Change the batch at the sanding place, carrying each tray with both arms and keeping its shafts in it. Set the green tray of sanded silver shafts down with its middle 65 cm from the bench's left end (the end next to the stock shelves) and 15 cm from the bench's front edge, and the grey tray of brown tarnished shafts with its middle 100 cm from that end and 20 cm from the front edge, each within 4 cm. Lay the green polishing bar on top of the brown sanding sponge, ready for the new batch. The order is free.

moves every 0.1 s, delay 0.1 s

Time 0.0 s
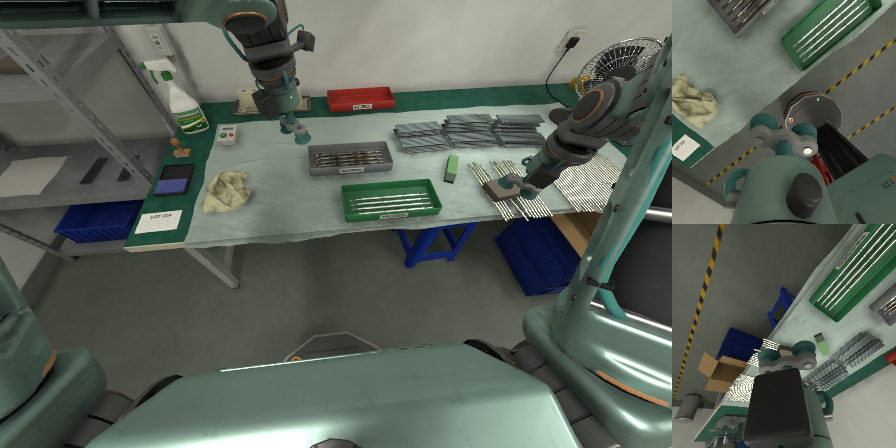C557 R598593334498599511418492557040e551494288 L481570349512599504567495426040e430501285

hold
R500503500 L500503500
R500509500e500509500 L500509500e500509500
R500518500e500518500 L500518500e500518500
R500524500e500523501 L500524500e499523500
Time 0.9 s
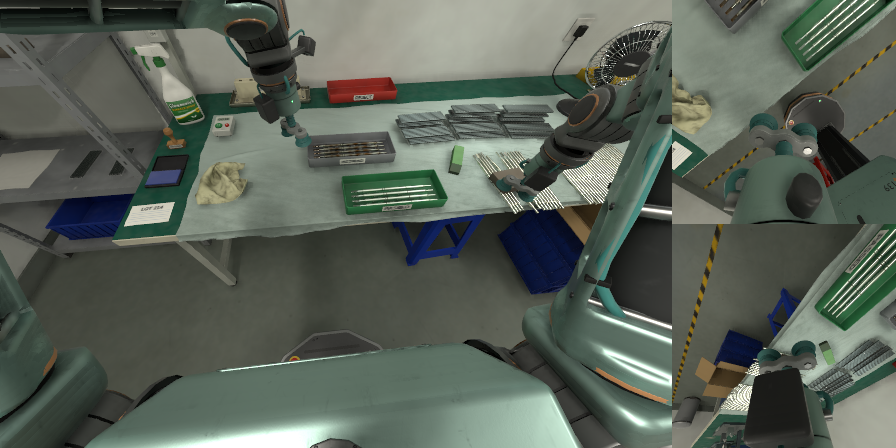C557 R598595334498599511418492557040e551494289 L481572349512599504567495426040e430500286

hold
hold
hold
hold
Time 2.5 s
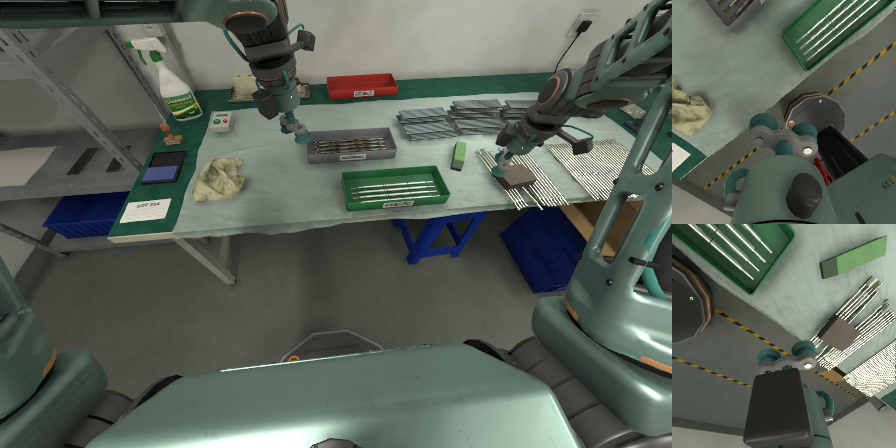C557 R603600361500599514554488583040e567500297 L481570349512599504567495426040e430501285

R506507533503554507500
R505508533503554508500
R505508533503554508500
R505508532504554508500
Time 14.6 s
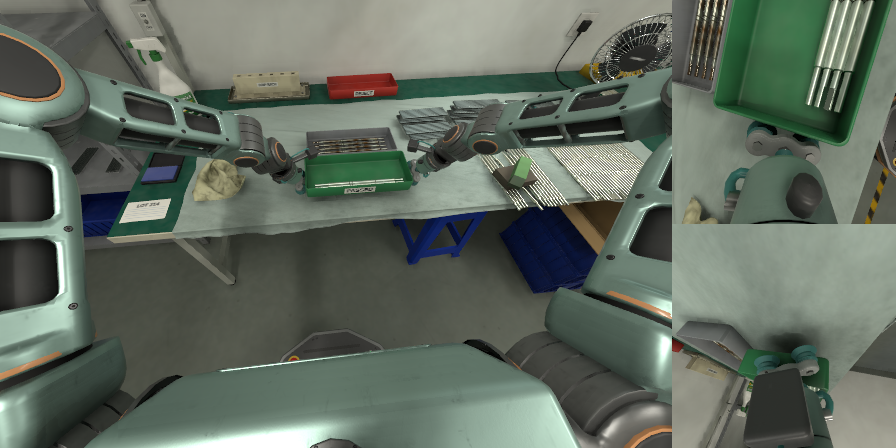C557 R555627380463587533509539408040e604530310 L474627371530587540510539408040e418529307

R443498507 L473499509
R451504506 L480505507499500500500
R460510504 L490512505
R472513501499500501500 L501514504
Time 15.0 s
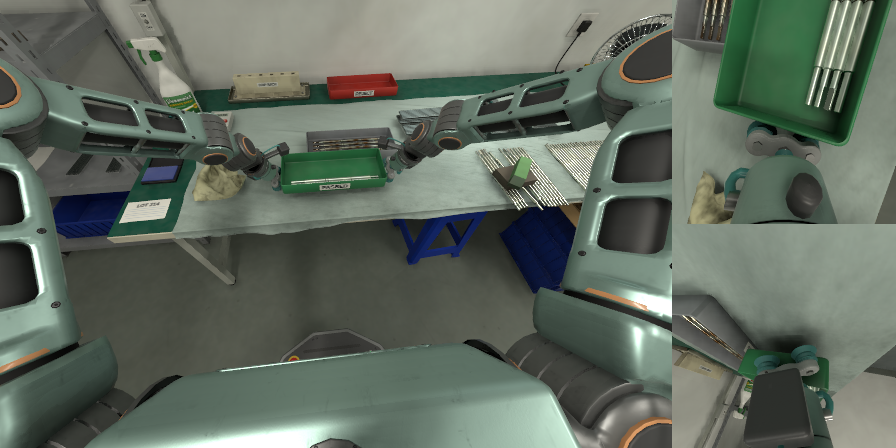C557 R538629384463587533509538408040e592532317 L457629374530587539510538408040e408531304

R480512499 L509512502
R484509498 L513509500
R485505498 L515505499
R485501498 L515502499
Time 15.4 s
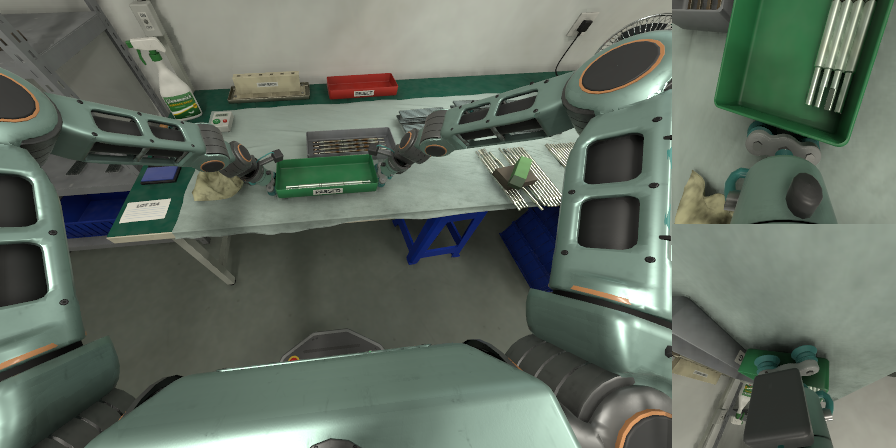C557 R533636384463587532509538408040e588536321 L453635375530587539510538408040e406535306

hold
hold
hold
R492497498501499500500 L509496500501502500500
R498496499 L503495499502502500500
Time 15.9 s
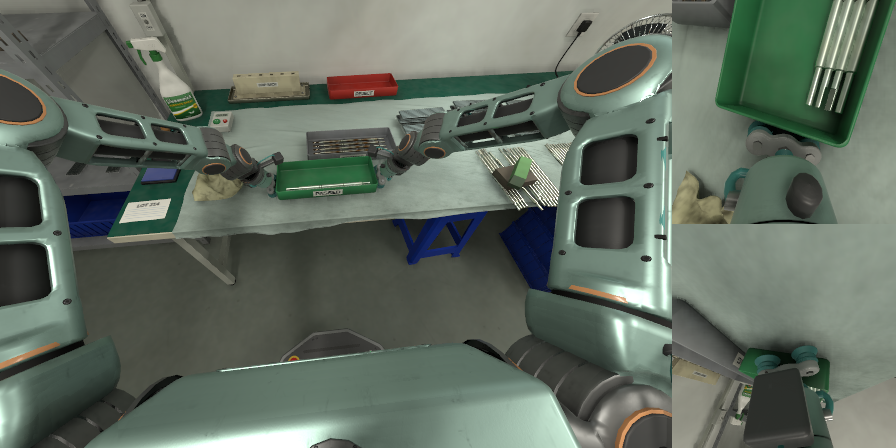C557 R533636384463587532509538408040e588537321 L453637375529587539511538408040e406536307

R503495500501500500500 L499493499
R506492500 L496491499
R506486500501500499500 L496486499501501501500
R504479500 L497479499
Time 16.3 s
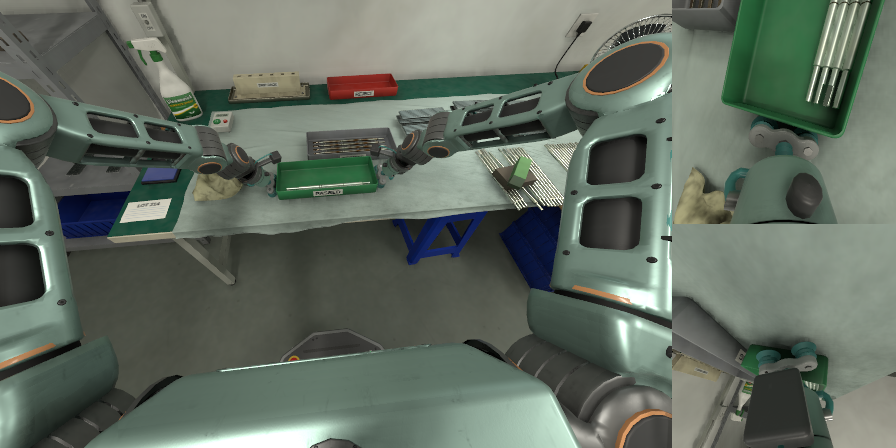C557 R535634384462586533509539408040e590536320 L452634375530586540510539409040e404535305

R503469499 L498469498
R505463502 L499463501
R513467514 L506467515
R521476529501501500500 L513476530500500500500
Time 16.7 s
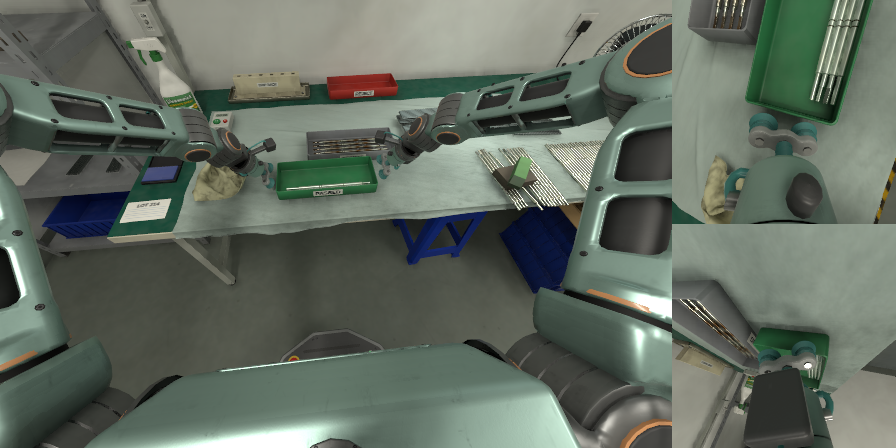C557 R537622385462586534510540409040e591528315 L451622375530586541509540409040e404527301

R525490540 L519490541501500500500
R527500544501500500500 L522499546502500500500
R527503544502500500500 L522503547502501500500
R526502543503501500500 L521503545503501500500
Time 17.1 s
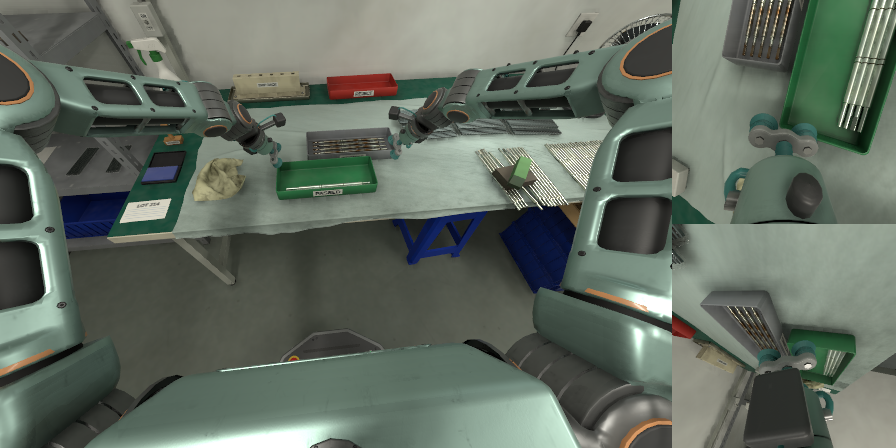C557 R547616400462586535509541409040e591531317 L458616390530586542509541409040e414531307

R523502538503501500500 L519502540
R519502532 L516502534503500500500
R514502525502500500500 L512502526
R510501517 L508502518
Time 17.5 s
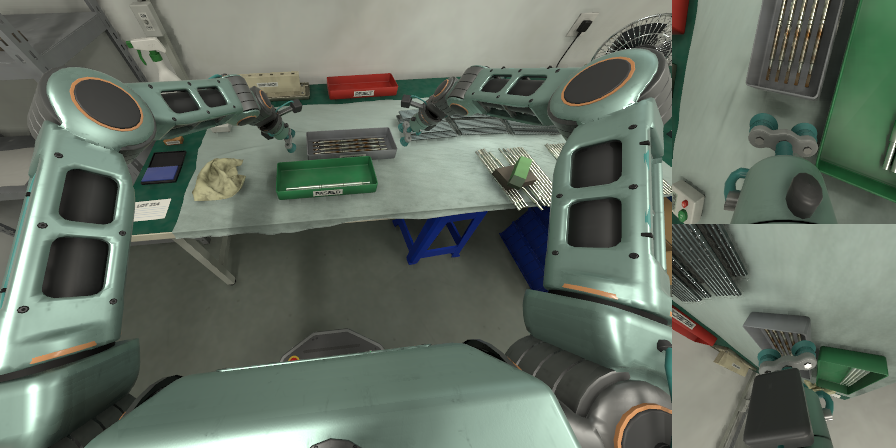C557 R557618416462585537508543410040e587542323 L466617408531585543508543410040e427543315

R505500509 L504501509
hold
L500499500
hold
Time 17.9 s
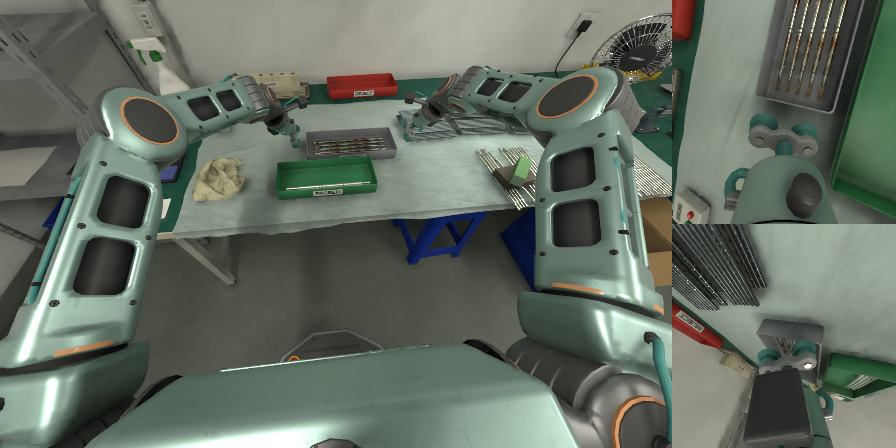C557 R560618421462584538508544411040e586546325 L469618413531584544508544411040e432548317

R500501500 L500501499
R499507501501500500500 L501507497501500500500
R498515502 L503514496501499500500
R497524503501499500500 L503522499501499500500
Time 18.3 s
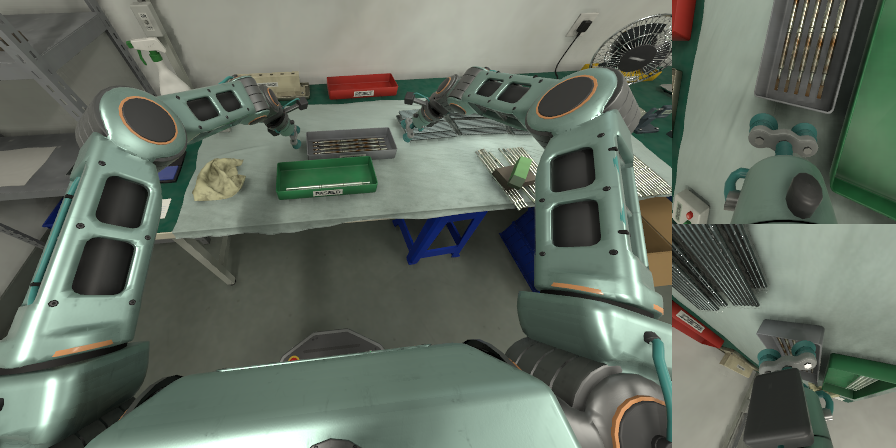C557 R560619421462584539508545411040e586547326 L469619412531584545508545411040e432548317

R496528504 L503526502501499501500
R496527504 L503526503
R496522503501500501500 L503521503501500500500
R494517502 L504517504
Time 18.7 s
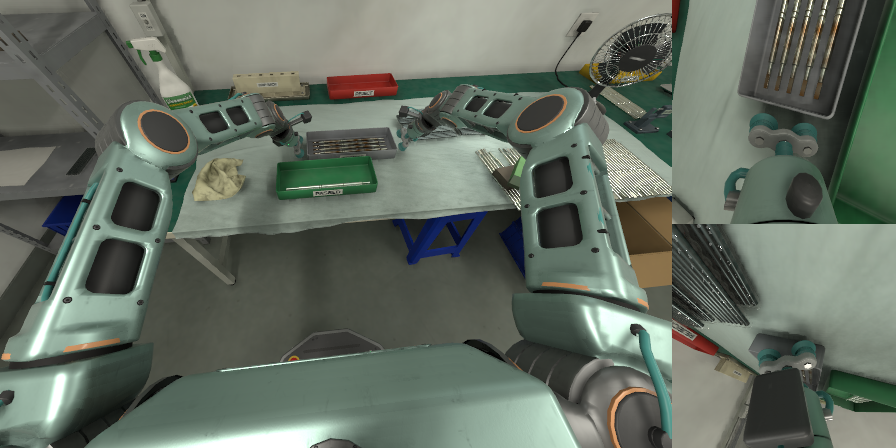C557 R558630422462584539509545411040e584555328 L470629412529584546509546411040e433554318

R492514502 L506514504
R489509501 L510509503
R487505499 L514504502
R485501498 L514501501
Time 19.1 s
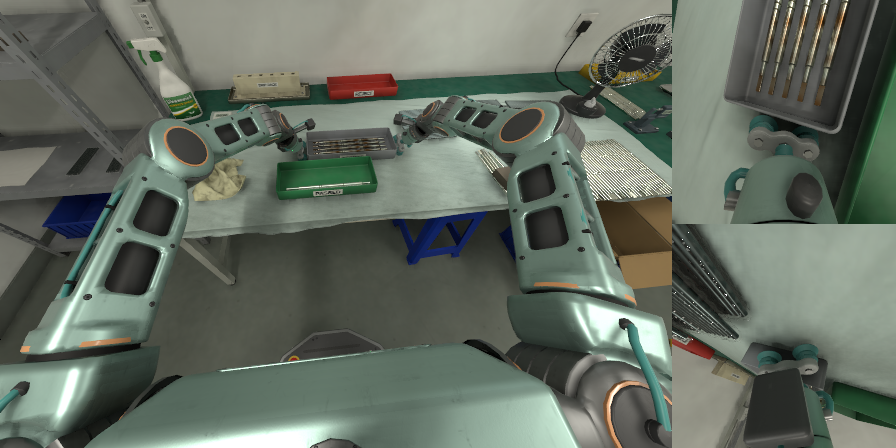C557 R556636424462583540509546412040e582560329 L473635414530583547509546412040e437560320

R483498497501499500500 L516497501502501500500
R482492497504498500500 L516490500504501500500
R483485497506497501500 L516483498505501499500
R483479497 L516478498
